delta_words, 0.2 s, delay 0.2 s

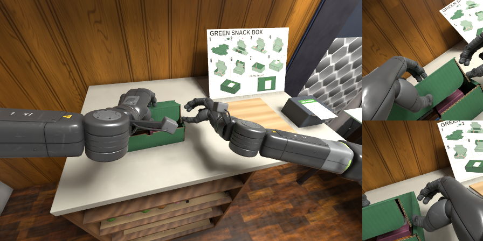R 36 355 411, -77 54 34, 26 -22 94, 32, tips 17 22 125, 24 69 125, 6 69 125, -10 40 66, -22 39 59. L -79 318 366, 13 85 51, 3 51 -86, 36, tips 16 -22 124, 24 -73 125, 7 -73 126, -10 -42 59, -21 -41 54. Base. Head -14 34. Camera 447, 3 69 72, 100 -4 0

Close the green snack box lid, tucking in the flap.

R right 2 down 7 away 3 tipright 1 close 3t488504498i500500500m500500500r500500500l500500500 L right 2 down 8 near 2 tipaway 2 tipleft 1 close 14t499497500i499502500m500503499r500500500l500500500 B500500500
